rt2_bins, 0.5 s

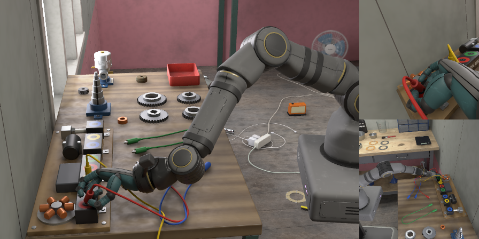R 642 319 55, 64 63 -44, 72 -69 5, 12, tips 14 22 91, 15 57 92, 5 37 63. Camera 371 1163 645, 9 -90 -43, -100 -9 0

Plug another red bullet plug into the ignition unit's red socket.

0 122 122 132 105 152 126 216 128 128 128 128 128 128 128 128 128
